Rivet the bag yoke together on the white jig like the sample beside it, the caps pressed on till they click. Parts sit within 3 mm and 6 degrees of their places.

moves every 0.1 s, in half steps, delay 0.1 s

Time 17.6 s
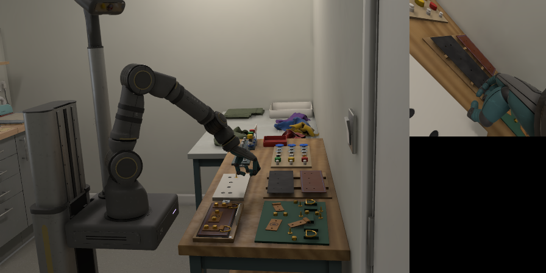C512 R527622624496600500598504482004t515527590i515552592m506536562e444530598

R530500356499502497500
R530498356
R530498356
R531498354499500497500
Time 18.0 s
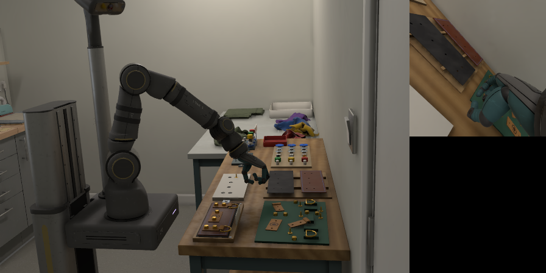C512 R531622604497600500598503481004t515527590i515552592m506536562e443529595

R531498354
R532498352
R529500353499500497500
R531500354
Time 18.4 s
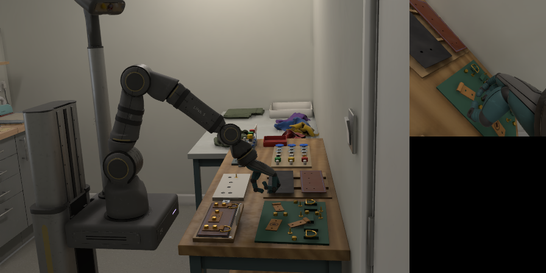C512 R536622581497600500598503481004t515527590i515552592m506536562e446530590

R529500353
R531500354499498497500
R528502355
R526506365e524534419
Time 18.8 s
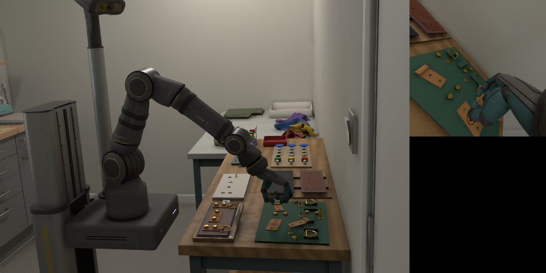C512 R542622556499600500598502482004t515527590i515552592m506536562e452534578

R524512379499500497500
R520520408
R513526438
R509522467
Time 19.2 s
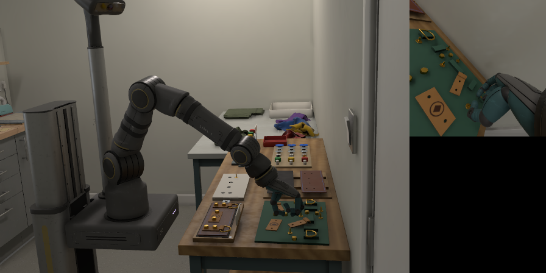C512 R545624539499600500598501482004t515527590i515552592m506536562e456539567

hold
hold
hold
hold
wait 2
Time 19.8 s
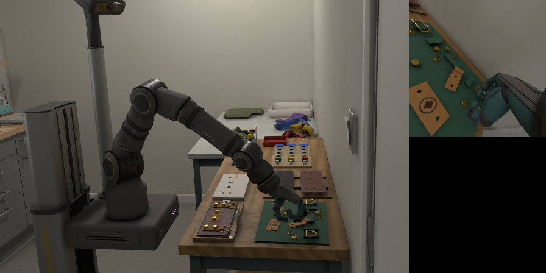C512 R546626538500600500598500482004t515527590i515552592m506536562e457541566

R499500502
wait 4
R500512500
R499524502
R499534502
R499534502
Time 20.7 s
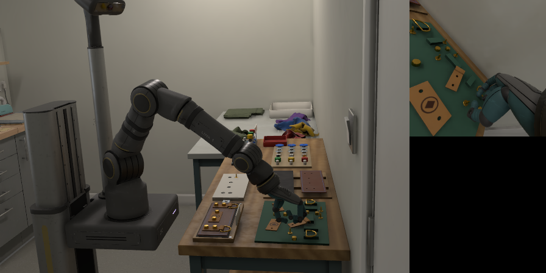C512 R546628538500600500598500482004t515527590i515552592m506536562e458541565

R500530500
R500522500
R500514500
hold
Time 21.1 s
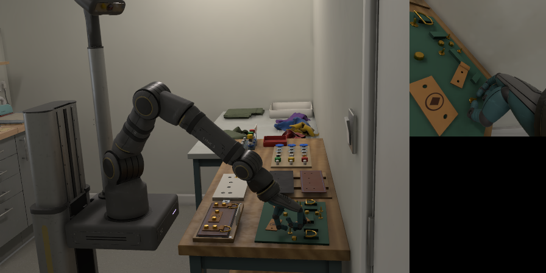C512 R546633538500600500598500482004t515527590i515552592m506536562e459543564

hold
Rt500502500i500497500
Rt500504500i501495500
Rt500504500i501495500
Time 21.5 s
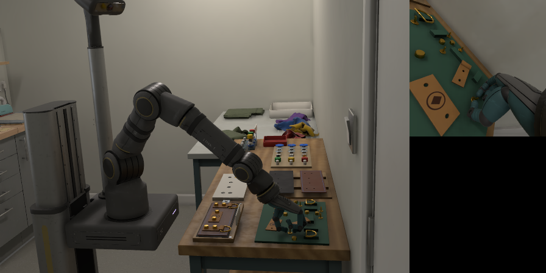C512 R546633538500600500598500482002t515529590i515550592m506536562e459543564

Rt500503500i501495500
Rt500503500i501495500
Ri500495499
Rt500499499i500499499
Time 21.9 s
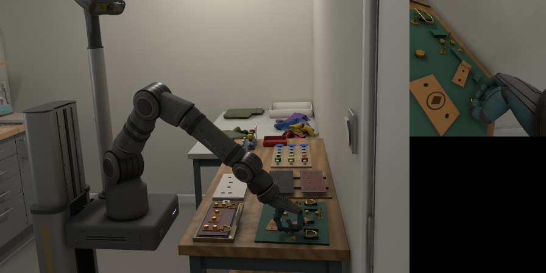C512 R546633538500600500598500482000t515531591i516545592m506536562e459543564

Rt500502498i500498498m500500498
Ri501497498m500500497
Rt501504498
Rm500500497
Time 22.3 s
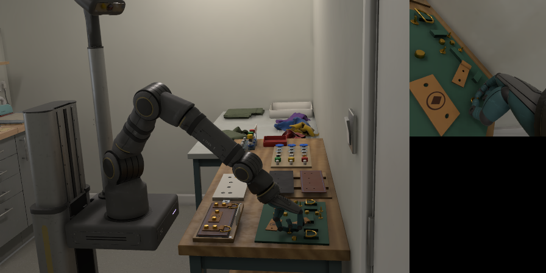C512 R546633538500600500598500482000t515531590i516544591m506536560e459543564

Rm500500497
hold
Rt500503499m500500497
hold
